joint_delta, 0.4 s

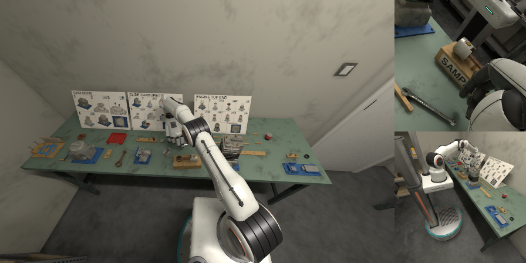R joints -32 71 40 -43 133 140, 578 321 859, 0 0 -100, -93 -37 0, 63, tips 24 17 175, 24 125 178, 7 77 152, -14 57 94, -31 55 85. Torso joints 569. Base. Head 3 49. Camera 20 163 1632, 65 3 -76, 5 -100 0

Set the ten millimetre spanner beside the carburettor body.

R500500500500500500573t497467500i510523498m502572525r500500500l500500500 B500500500 E501500
